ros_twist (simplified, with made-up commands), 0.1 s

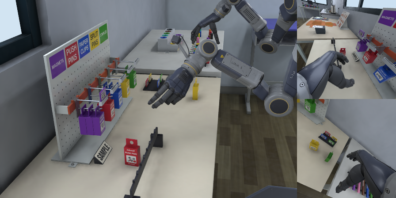R 461 -326 982, 0 1 -100, 100 0 0, 96, tips 15 -12 123, 21 106 124, 4 106 125, -13 107 122, -28 104 102. L 584 282 937, 70 2 -71, 1 -100 -1, 59, tips 15 -10 125, 24 -83 125, 6 -84 126, -10 -41 66, -22 -39 59. Base. Camera 369 1290 1388, 21 -89 -40, -98 -22 -3

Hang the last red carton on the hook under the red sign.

right_twist: {linear: {x: 0.001, y: 0.004, z: 0.001}, angular: {x: 0.00, y: 0.00, z: 0.00}}
right_gripper: {position: 0.096}
right_thumb: {thumb_x: 0.000, thumb_y: 0.000, thumb_z: 0.000}
right_index: {index_x: 0.000, index_y: 0.000, index_z: 0.000}
right_middle: {middle_x: 0.000, middle_y: 0.000, middle_z: 0.000}
right_ring: {ring_x: 0.000, ring_y: 0.000, ring_z: 0.000}
right_little: {little_x: 0.000, little_y: 0.000, little_z: 0.000}
left_twist: {linear: {x: 0.001, y: 0.004, z: -0.002}, angular: {x: 0.00, y: 0.00, z: 0.00}}
left_gripper: {position: 0.059}
left_thumb: {thumb_x: 0.000, thumb_y: 0.000, thumb_z: 0.000}
left_index: {index_x: 0.000, index_y: 0.000, index_z: 0.000}
left_middle: {middle_x: 0.000, middle_y: 0.000, middle_z: 0.000}
left_ring: {ring_x: 0.000, ring_y: 0.000, ring_z: 0.000}
left_little: {little_x: 0.000, little_y: 0.000, little_z: 0.000}
cmd_vel: {linear: {x: 0.099, y: 0.244}, angular: {z: -0.01}}
